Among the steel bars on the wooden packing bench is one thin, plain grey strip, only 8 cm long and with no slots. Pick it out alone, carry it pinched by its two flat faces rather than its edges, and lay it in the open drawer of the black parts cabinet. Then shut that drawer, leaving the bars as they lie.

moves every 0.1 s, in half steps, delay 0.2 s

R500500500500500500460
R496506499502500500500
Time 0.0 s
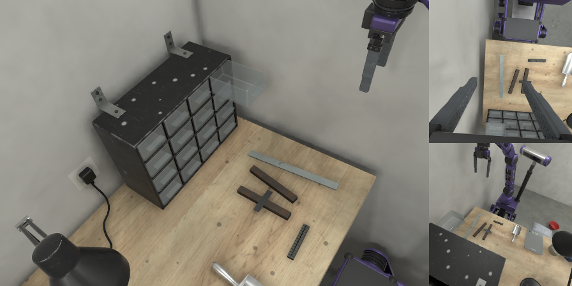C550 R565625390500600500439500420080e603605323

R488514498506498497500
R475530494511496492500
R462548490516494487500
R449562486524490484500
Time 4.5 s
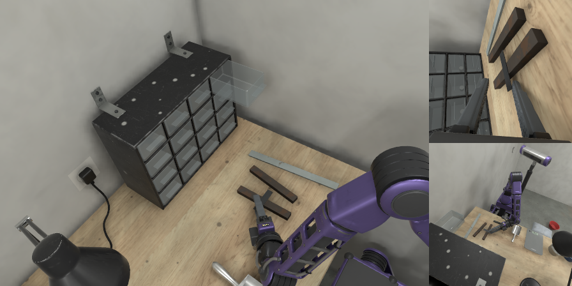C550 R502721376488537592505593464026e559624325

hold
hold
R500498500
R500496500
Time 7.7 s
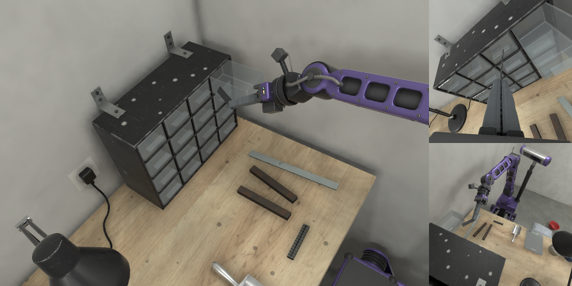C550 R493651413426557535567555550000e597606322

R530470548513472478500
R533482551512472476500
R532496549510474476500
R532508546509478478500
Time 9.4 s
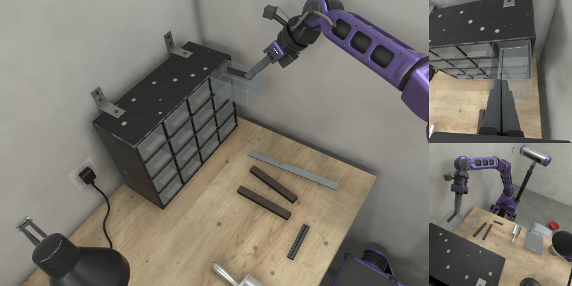C550 R502653433437575521559527576000e585618343

R470550527e468530525
R472546525500500498500
R475538518
R486526514
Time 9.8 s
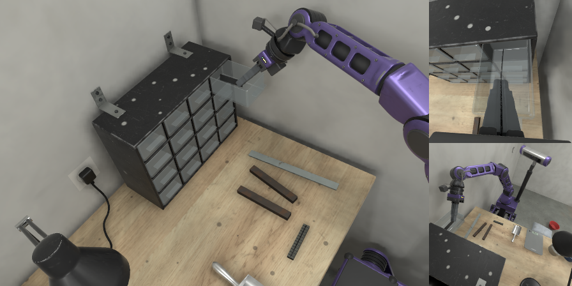C550 R495664438438576520558528576000e579625349

R491516509
R495508505
R496504501
R498504500500502500500
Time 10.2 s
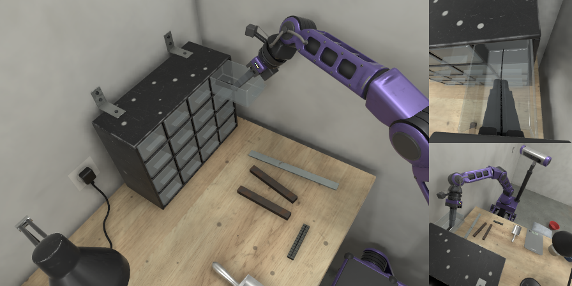C550 R493668440438576520559528576000e577627352

hold
hold
R500502500500498498514
hold
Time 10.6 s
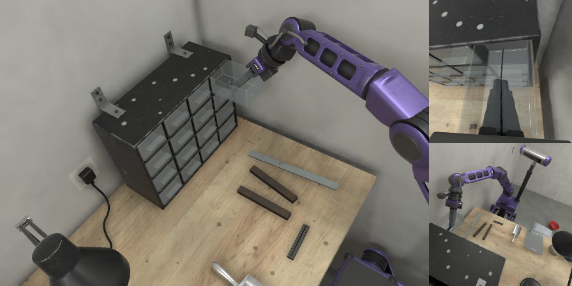C550 R493668440438575521559528576000e577627351

hold
hold
hold
R502498498
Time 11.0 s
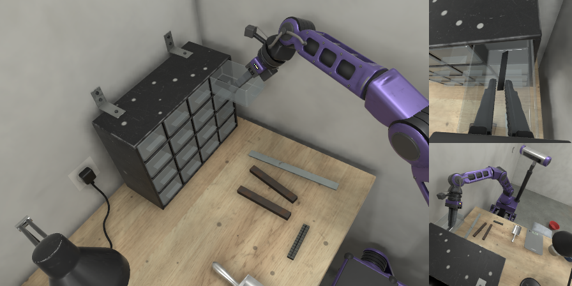C550 R493668440438576520559527576014e577628351

R508492497
R517476491504502501500
R526460486511502502500
R535444480516500501500
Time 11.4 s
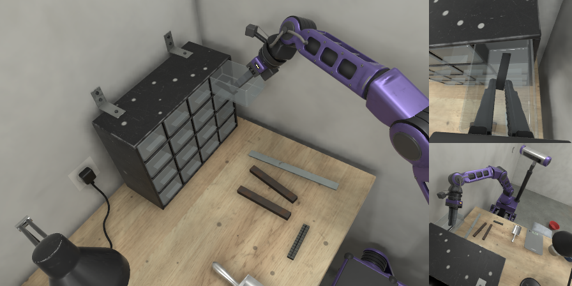C550 R495666440438575521559527576014e578625350

R541440479520500501500
R546446474524500500500
R550460470526500500500
R549488468525502502500
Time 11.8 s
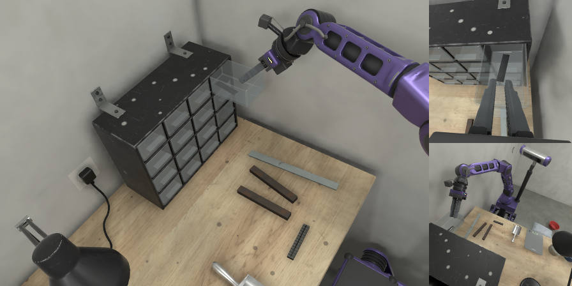C550 R503654435437571532559516579014e586615337

R546516468522502500500
R534538474518502499500
R523548482512500498500
R515542490506500499500
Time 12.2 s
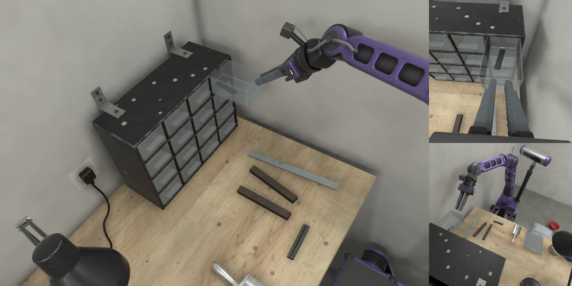C550 R513656428437564545560503580014e596607324

R507528495
R504514499502500500500
hold
R500500500
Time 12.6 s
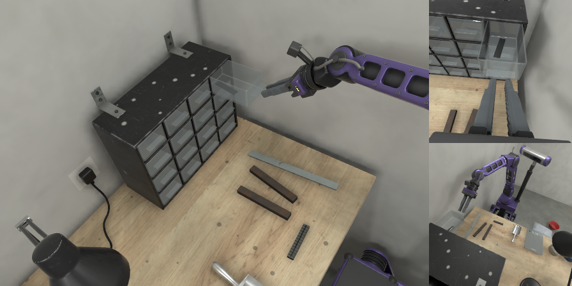C550 R515662427437562547560500580014e598606322

hold
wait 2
R496500503
R491500508
R480500513
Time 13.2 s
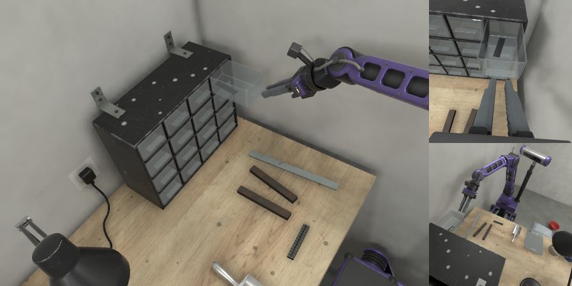C550 R514662427437562547560500580014e598606322

R471500521500502502500
R460500531
R451500538
R444500541
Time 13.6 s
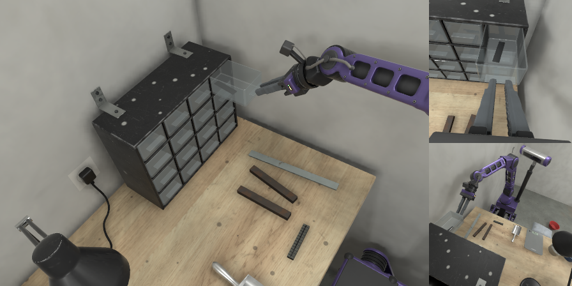C550 R507662433437562547560500580014e593608327

R442500544
R442500542
R448502539
R458502531
